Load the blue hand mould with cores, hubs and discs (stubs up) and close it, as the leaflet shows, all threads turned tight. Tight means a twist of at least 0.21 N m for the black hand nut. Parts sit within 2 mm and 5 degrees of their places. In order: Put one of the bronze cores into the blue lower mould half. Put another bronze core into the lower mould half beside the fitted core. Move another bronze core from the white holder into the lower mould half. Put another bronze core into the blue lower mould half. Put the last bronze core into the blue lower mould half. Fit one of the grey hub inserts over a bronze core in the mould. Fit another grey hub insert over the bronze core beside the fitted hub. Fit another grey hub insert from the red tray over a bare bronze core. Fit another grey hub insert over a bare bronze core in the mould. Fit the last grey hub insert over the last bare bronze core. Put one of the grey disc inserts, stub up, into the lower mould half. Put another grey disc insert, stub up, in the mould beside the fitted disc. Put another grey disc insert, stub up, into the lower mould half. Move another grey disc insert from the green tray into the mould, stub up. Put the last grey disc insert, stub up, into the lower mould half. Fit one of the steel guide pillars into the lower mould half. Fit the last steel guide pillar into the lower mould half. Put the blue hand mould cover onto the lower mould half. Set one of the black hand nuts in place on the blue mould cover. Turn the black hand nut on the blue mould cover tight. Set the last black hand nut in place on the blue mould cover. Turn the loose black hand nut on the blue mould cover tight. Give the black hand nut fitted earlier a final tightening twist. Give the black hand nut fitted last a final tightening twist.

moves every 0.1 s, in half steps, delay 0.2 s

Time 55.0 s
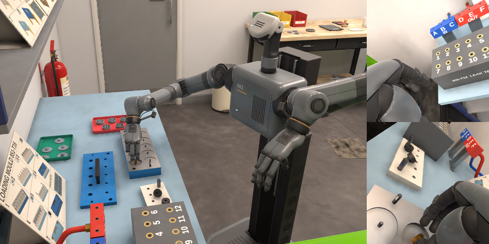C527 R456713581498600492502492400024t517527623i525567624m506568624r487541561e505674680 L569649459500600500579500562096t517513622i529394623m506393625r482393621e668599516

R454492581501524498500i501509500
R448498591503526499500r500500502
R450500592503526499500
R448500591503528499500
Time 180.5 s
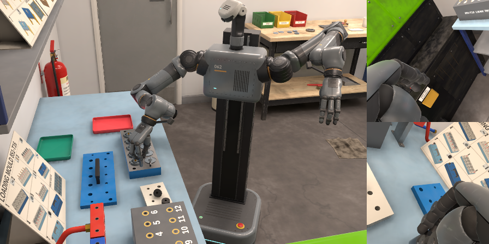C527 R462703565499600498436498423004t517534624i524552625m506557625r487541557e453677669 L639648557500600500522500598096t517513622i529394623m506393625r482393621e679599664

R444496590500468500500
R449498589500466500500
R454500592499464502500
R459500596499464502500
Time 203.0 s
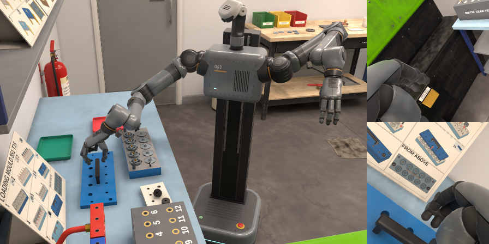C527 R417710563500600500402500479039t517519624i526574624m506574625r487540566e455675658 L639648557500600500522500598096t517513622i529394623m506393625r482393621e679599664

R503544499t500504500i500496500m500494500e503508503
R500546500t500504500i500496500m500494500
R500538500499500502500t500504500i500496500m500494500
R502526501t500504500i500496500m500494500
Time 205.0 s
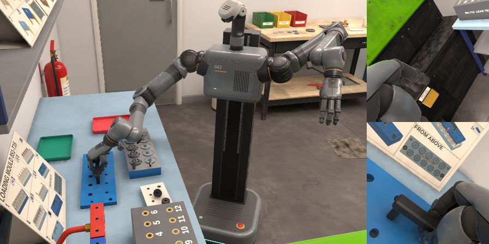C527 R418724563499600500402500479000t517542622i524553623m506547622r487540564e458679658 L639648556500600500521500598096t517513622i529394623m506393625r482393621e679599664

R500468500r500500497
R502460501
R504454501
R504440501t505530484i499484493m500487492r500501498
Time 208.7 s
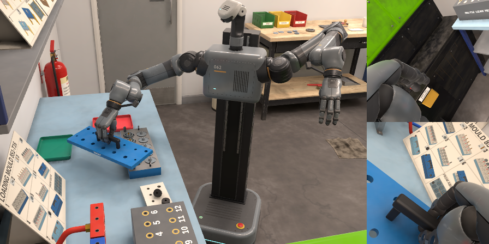C527 R427696582498600499449498414000t517542622i524554623m506548622r487542557e447669693 L638648556500600500522499598096t517513622i529394623m506393625r482393621e679599664

R510482523499464502500e500488528
R510482523499466502500e500490522
R511484521498466499500e501490520
R509486521498464499500e501492515
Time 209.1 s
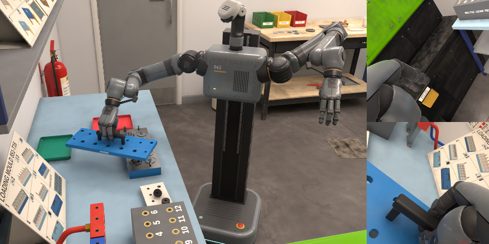C527 R429696587499600498475497403000t517542622i524554623m506548622r487542557e447667699 L638648556500600500522499598096t517513622i529394623m506393625r482393621e679599664

R507484520497464501500e500494511
R506484517499466502500e499496504
R507484516500470500500e498496499
R506482511498480499500e498496499
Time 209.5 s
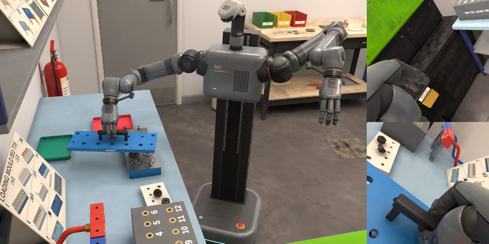C527 R431696592500600496502496400000t517542622i524554623m506548622r487542557e448666703 L638649556500600500522499598096t517513622i529394623m506393625r482393621e679599664

R505484508500488500500e498496499
Re498496499
hold
hold
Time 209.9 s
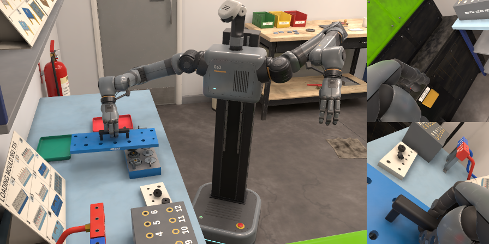C527 R431696594501600496519496402000t517542622i524554623m506548622r487542557e448666703 L638648556500600500521500598096t517513622i529394623m506393625r482393621e679599664

R503486503497496501500
R504486506497490501500
R505486510498482499500
R506486513498476499500
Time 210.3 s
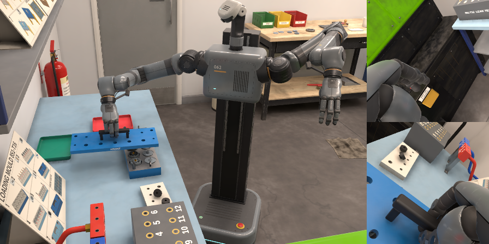C527 R431696594501600496521496402000t517542622i524554623m506548622r487542557e448666703 L638648556500600500522500598096t517513622i529394623m506393625r482393621e679599664

R505486515498470499500
R505486515500466500500
R505484515499464502500
R505484515497464501500
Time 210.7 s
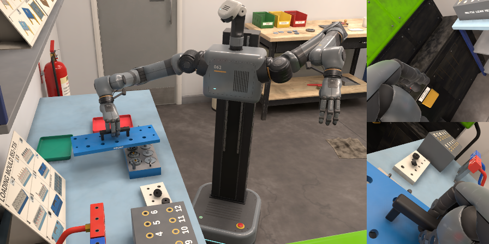C527 R432696596502600495538495407000t517542622i524554623m506548622r487542557e448666702 L638648556500600500522500598096t517513622i529394623m506393625r482393621e679599664

R503484514498464499500
R501486513500464500500
R501486513500466500500
R501486513500466500500
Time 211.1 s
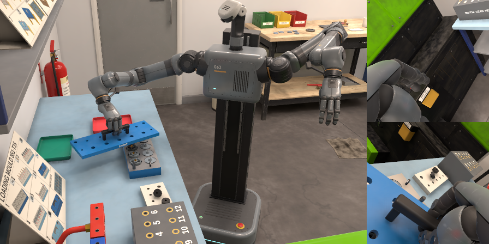C527 R432695599503600495562494421000t517542622i524554623m506548622r487542557e447666698 L638648556500600500522500598096t517513622i529394623m506393625r482393621e679599664

R502486511500464500500
R500486511500464500500
R498486510500466500500
R499486508500466500500
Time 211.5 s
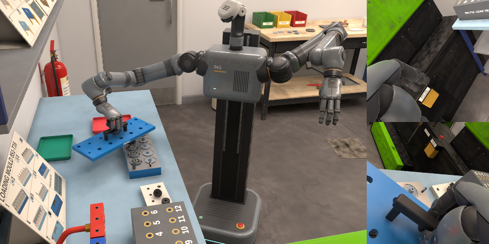C527 R432696601505600496581494441000t517542622i524554623m506548622r487542557e446665692 L638648556500600500522500598096t517513622i529394623m506393625r482393621e679599664

R497486507500464500500e496486466
R495484507500464500500e493476467
R495484507500466500500e491468469
R493486506500466500500e493468469
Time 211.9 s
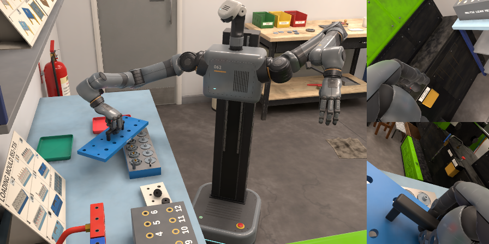C527 R431696602506600497594493465000t517542622i524554623m506548622r487542557e445664685 L638648556500600500522500598096t517513622i529394623m506393625r482393621e679599664

R494486504500464500500e495470464
R492486503500464500500e497472463
R494486504500466500500e498472467
R494490504500466500500e498470467
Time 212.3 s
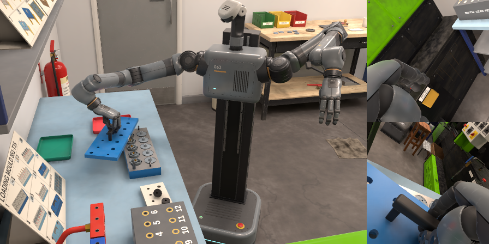C527 R429696603507600499599493492000t517542622i524554623m506548622r487542557e443658678 L638648556500600500521500598096t517513622i529394623m506393625r482393621e679599664

R492502503500468500500e499466470
R492514503500474500500e500474472
R497518503500486500500e500486483
R502514501e500492494
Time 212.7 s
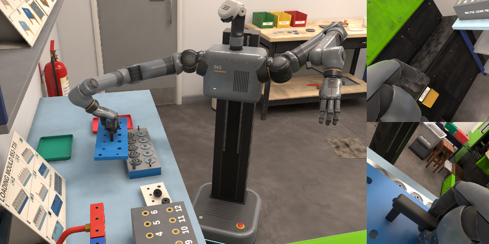C527 R426698604508600501598492518000t517542622i524554623m506548622r487542557e443652670 L638648556500600500521500598096t517513622i529394623m506393625r482393621e679599664

R503500503499500502500e497496497
R503488503e497496501
Re498498499
hold
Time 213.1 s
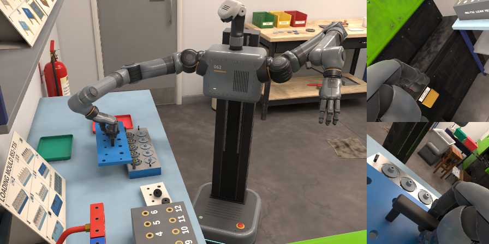C527 R425703604508600502597492524000t517542622i524554623m506548622r487542557e443651668 L638648556500600500521500598096t517513622i529394623m506393625r482393621e679599664

hold
R509488504e496488505
R519486505500500500500e494484510
R533484508e492480521
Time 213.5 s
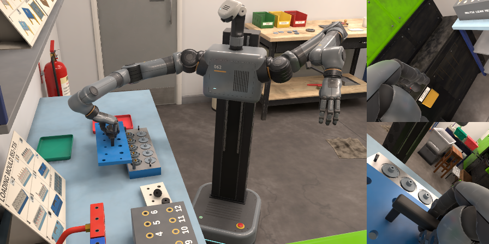C527 R425703604508600501597492524000t517542622i524554623m506548622r487542557e443651668 L638648556500600500522500598096t517513622i529394623m506393625r482393621e679599664

R544484513501500498500e492480527
R559484518501498496500e493482536
R571484521e494482545
R575484522501500496500e495482541
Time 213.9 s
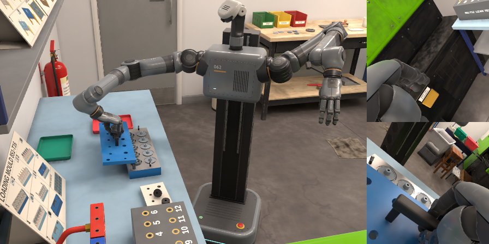C527 R431703605508600502597492524000t517542622i524554623m506548622r487542557e442648673 L638648556500600500522499598096t517513622i529394623m506393625r482393621e679599664

R573484522e497480531
R564486516501500496500e498480527
R551488513e499486519
R533488508e499490513
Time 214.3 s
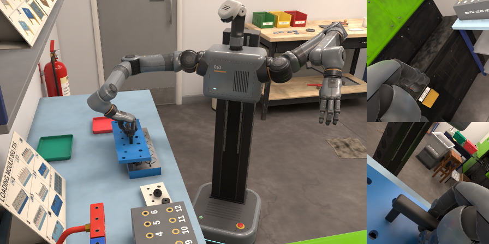C527 R447703610510599503596490525000t517542622i524554623m506548622r487542557e441644682 L638648556500600500522500598096t517513622i529394623m506393625r482393621e679599664

R519488505e500494504
R509488504e500494500
Re500498500 Le500500500
R502486501499500497500
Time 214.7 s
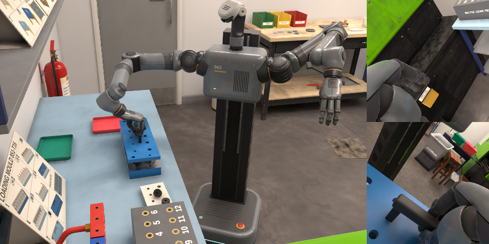C527 R455703612511599504596489525000t517542622i524554623m506548622r487542557e441642685 L638648556500600500522500598096t517513622i529394623m506393625r482393621e679599664

hold
hold
hold
hold
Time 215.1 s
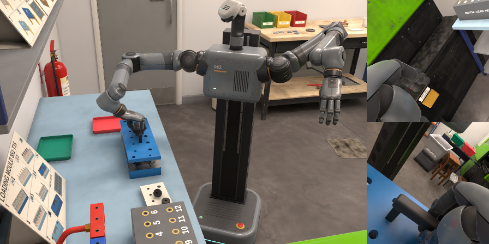C527 R455703612512599504596487525000t517542622i524554623m506548622r487542557e441643685 L638648556500600500522500598096t517513622i529394623m506393625r482393621e679599664

R501488503
R501492503
R501494503
R500496500
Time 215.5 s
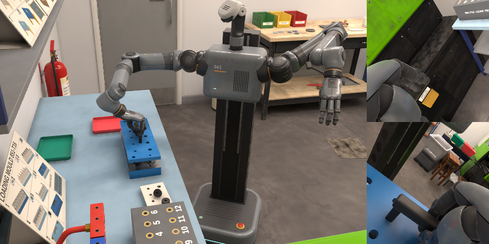C527 R455703612512599504596487525000t517542622i524554623m506548622r487542557e441643685 L638648556500600500522500598096t517513622i529394623m506393625r482393621e679599664

R500496500
R502494501
R503492503
R503494503
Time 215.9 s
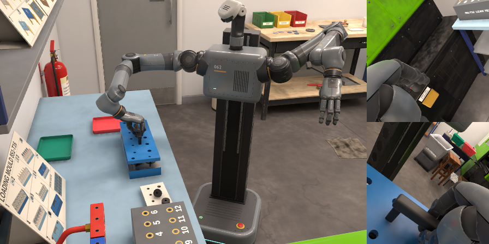C527 R454705612512599504596488525000t517542622i524554623m506548622r487542557e441644685 L638648556500600500522500598096t517513622i529394623m506393625r482393621e679599664

R504496501
R504498501
R502498501
R502498501
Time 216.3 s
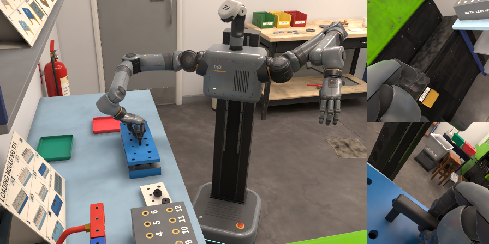C527 R455707612512599504596487525000t517542622i524554623m506548622r487542557e441644685 L638648556500600500522500598096t517513622i529394623m506393625r482393621e679599664

R501498503
R501498503
R502498501
R502498501e500498496
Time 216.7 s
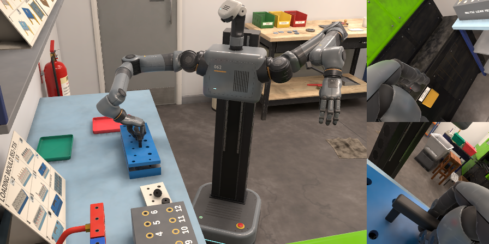C527 R455709612512599504596487525000t517542622i524554623m506548622r487542557e441646684 L638648556500600500522500598096t517513622i529394623m506393625r482393621e679599664

R501498503e500498496
R501496503e500500500
R504496501e500500500
R504498501e500500500
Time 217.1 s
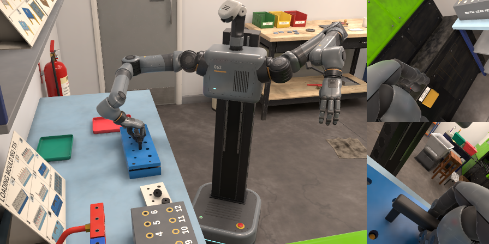C527 R454712612512599504596487525000t517542622i524554623m506548622r487542557e441646684 L638648556500600500522500598096t517513622i529394623m506393625r482393621e679599664

R501498503e500500500
R501500503e500500500
R501502503e500500500
R500488500
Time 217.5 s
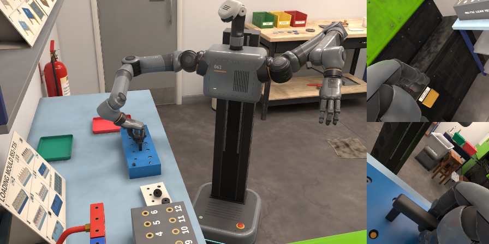C527 R455713612512599503596487525000t517542621i524554623m506548622r487542557e441647684 L638648556500600500522500598096t517513622i529394623m506393625r482393621e679599664

hold
hold
R501488503
hold
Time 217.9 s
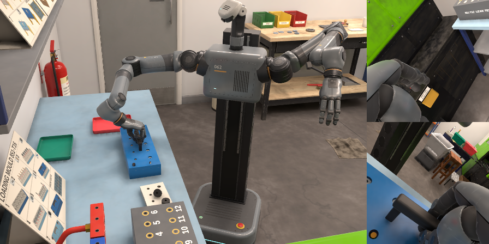C527 R455713612512599504596487525000t517543621i524554623m506548622r487542557e441647683 L638649556500600500522500598096t517513622i529394623m506393625r482393621e679599664

hold
R503492503t504525487i499486494m500490494r500501499
R503504503t501511496i500494498m500495498
R503506503t500499500i500501500m500501500r500499500
R501510503t500499500r500499501
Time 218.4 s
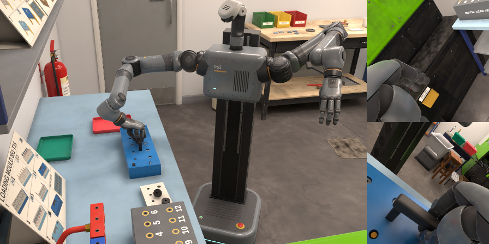C527 R455713612512599503596487525000t517542621i524554623m506548622r486543557e441647684 L638648556500600500522500598096t517513622i529394623m506393625r482393621e679599664

R501514503502500501500t500499500i500502500m500502500
R499518502t500499500i500502500m500503500
R499522502t499496500i500505500m500506500
R499524502t499486501i501511501m500514501r500499505
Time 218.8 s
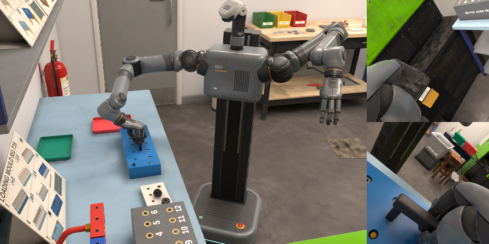C527 R455714612512599502596488525000t517540622i524556623m506549622r487542557e441648683 L639648557500600500522500598096t517513622i529394623m506393625r482393621e679599664

Rt499480501i502516501m500519502
Rt500483501i501515501m500520502r500499511
R499514504i501509500r500499510
R499504504t500491501r500500509
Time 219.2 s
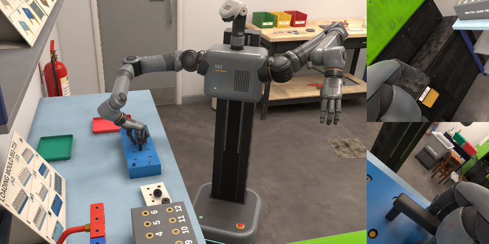C527 R455714611512599501596488526024t517527623i526569624m506565624r487541559e441648683 L639649557500600500522500598096t517513622i529394623m506393625r482393621e679599664

R499486504t500495501i500501500r500501508
R501466503t500499500
R504446501t500501500r500501500
R504442501r500500496
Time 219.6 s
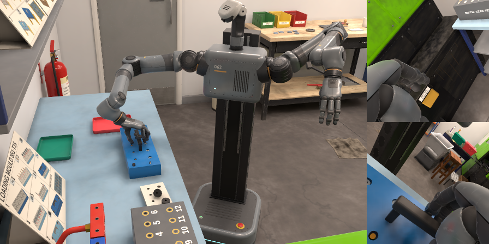C527 R454711612512599503596487525042t517517624i526575624m506575624r487540570e441647684 L638649556500600500522500598096t517513622i529394623m506393625r482393621e679599664

R501464503
hold
R498502499
hold
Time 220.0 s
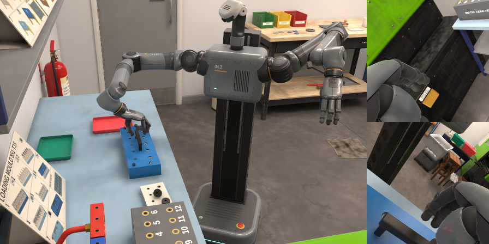C527 R455702612512599504596488525040t517518623i526575625m506575624r487541567e441643685 L639648557500600500522500598096t517513622i529394623m506393625r482393621e679599664

hold
hold
R498500499
R496502499
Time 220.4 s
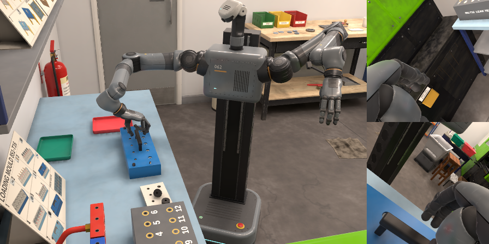C527 R455702612512599504596488525040t517518623i526575625m506575624r487541567e441643685 L639648557500600500522500598096t517513622i529394623m506393625r482393621e679599664

hold
R500502500
hold
hold
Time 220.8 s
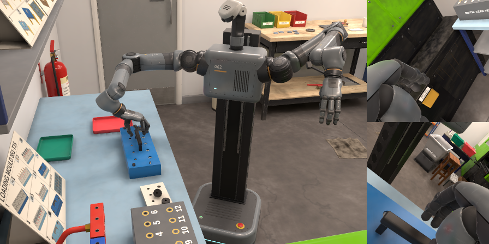C527 R454703612512599504596488525040t517518623i526575625m506575624r487541567e441643685 L639648557500600500522500598096t517513622i529394623m506393625r482393621e679599664

R502496494500504500500
R503492486500510500500
R505486476499520502500
R508482467499528502500
R511478461499534502500
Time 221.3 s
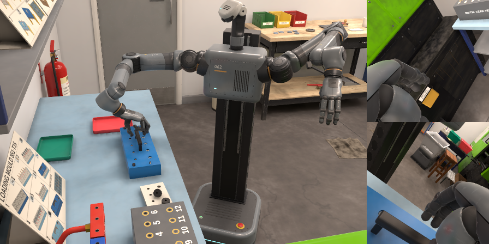C527 R455702610512599503597488520040t517518623i526575625m506575624r487541567e441643684 L639648557500600500522500598096t517513622i529394623m506393625r482393621e679599664

R512476457499536502500
R511474455499536502500
R511474455499538502500e498484499
R511478455499538502500
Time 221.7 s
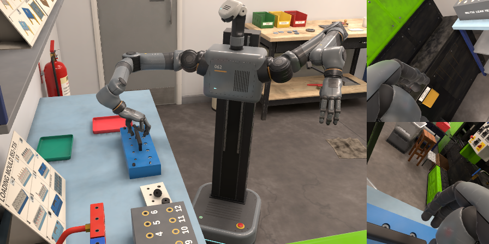C527 R457697601510599501599490494040t517518623i526575625m506575624r487541567e441642684 L639648557500600500522500598096t517513622i529394623m506393625r482393621e679599664

R513482456497538501500
R515486456497536501500
R513488456499536502500
R513494454499538502500
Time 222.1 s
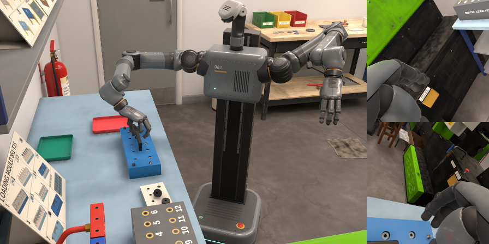C527 R460692590508600498594491466040t517518623i526575625m506575624r487541567e441640684 L639648557500600500521500598096t517513622i529394623m506393625r482393621e679600664

R513498454499538502500
R515500454500536500500
R517504455500536500500
R517508455499538502500
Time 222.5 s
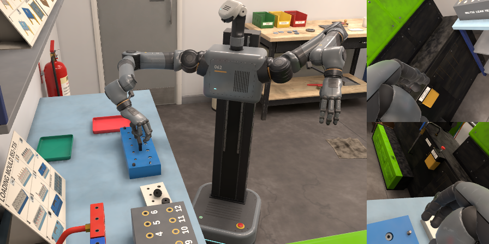C527 R463691580506600496580493441040t517518623i526575625m506575624r487541567e441639682 L639648557500600500522500598096t517513622i529394623m506393625r482393621e679600664

R518512453499538502500
R518516453501538503500
R518516453501538503500e502508477
R517518455499536502500e503508475
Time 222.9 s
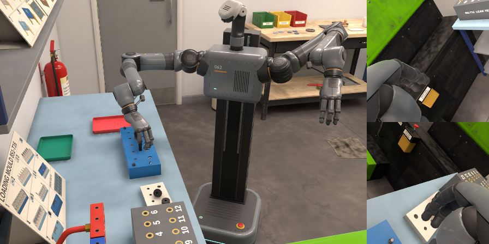C527 R467693570504600496560494420040t517518623i526575625m506575624r487541567e441641679 L639648557500600500522500598096t517513622i529394623m506393625r482393621e679600664

R519518456499536502500
R522520455502538501500
R522520453502538501500
R522522455499538502500
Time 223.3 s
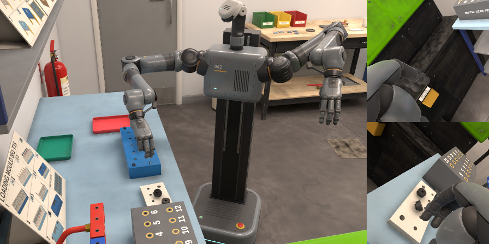C527 R471697560502600496535496406040t517518623i526575625m506575624r487541567e442644672 L639648557500600500522500598096t517513622i529394623m506393625r482393621e679599664

R520524454499538502500
R520524454502538501500
R522524455502538501500
R524526455502538501500
